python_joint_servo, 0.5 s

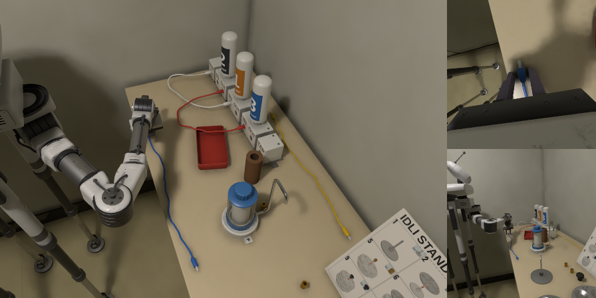R joints 69 85 -95 140 90 -70 -20, 547 88 15, 0 37 -93, 100 -1 -1, 30. Torso joints 627. Base. Camera 487 -820 968, 25 59 -77, 93 -37 2
arm.servo_j([1.212, 1.487, -1.661, 2.450, 1.579, -1.224, -0.342])
arm.gripper.move(0.030)
torso.move(0.627)
base.move(0.000, 0.000, 0.000)

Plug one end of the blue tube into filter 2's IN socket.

arm.servo_j([1.212, 1.483, -1.672, 2.449, 1.568, -1.221, -0.343])
arm.gripper.move(0.000)
